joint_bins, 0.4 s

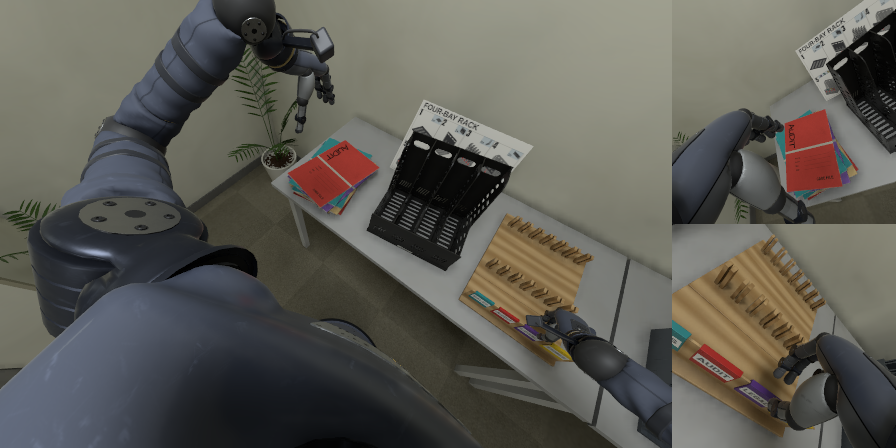R joints 42 71 -88 101 11 -43 81, 450 -427 864, -3 -16 -99, 99 -15 0, 24, tips 15 28 125, 24 66 126, 6 67 125, -10 40 66, -22 39 59. L joints 49 64 -22 127 64 -98 43, 469 309 1244, 0 0 -100, -100 0 0, 96, tips 15 12 123, 21 -106 124, 4 -106 125, -12 -107 122, -28 -104 102. Torso joints 852. Base. Head 31 60. Camera 107 35 1546, 42 26 -87, 52 -85 0

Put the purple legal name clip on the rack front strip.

125 124 128 120 126 133 130 62 128 128 128 128 128 128 128 128 128 128 128 128 128 128 128 128 128 128 128 128 128 128 255 128 128 128 128 128 128 128 128 128 128 128 128 128 128 128 128 128 128 128 128 128
